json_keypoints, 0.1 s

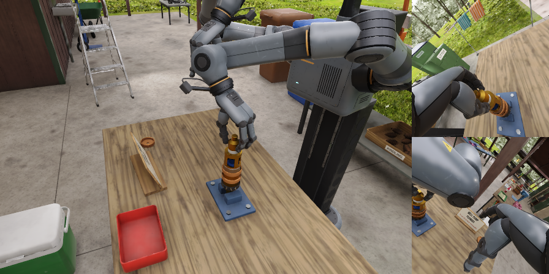R 524 -130 339, 0 0 -100, 100 0 0, 71, tips 17 -13 122, 29 105 124, 6 44 75, -13 40 67. L 585 99 218, 0 -1 -100, 28 -96 0, 29, tips 19 -24 124, 26 -70 125, 6 -70 125, -13 -42 59. Base. Camera 947 519 625, -45 -68 -58, -84 54 1
{"right": {"points": [524.2, -129.5, 458.7, 478.6, -129.5, 338.8, 569.6, -129.5, 338.6], "thumb": [16.8, -13.0, 121.8], "index": [29.0, 104.9, 123.5], "middle": [5.6, 44.1, 75.0], "ring": [-13.1, 40.4, 66.8]}, "left": {"points": [585.1, 99.7, 337.9, 591.8, 75.4, 218.0, 577.8, 122.6, 217.8], "thumb": [19.1, -24.2, 123.6], "index": [25.6, -69.8, 125.0], "middle": [5.6, -69.9, 125.2], "ring": [-13.5, -42.2, 58.8]}, "base": [0.0, 0.0, 0.000]}

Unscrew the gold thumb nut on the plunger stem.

{"right": {"points": [523.4, -129.8, 459.2, 478.0, -129.8, 339.2, 568.7, -129.8, 339.2], "thumb": [16.8, -12.7, 121.9], "index": [29.1, 104.9, 123.5], "middle": [5.6, 43.5, 75.4], "ring": [-13.0, 40.3, 67.0]}, "left": {"points": [585.6, 99.3, 338.9, 581.0, 69.9, 219.0, 589.1, 127.8, 218.8], "thumb": [18.1, -18.2, 123.6], "index": [26.6, -75.8, 125.0], "middle": [5.6, -75.9, 125.2], "ring": [-13.5, -41.2, 61.8]}, "base": [0.1, 0.0, 0.000]}
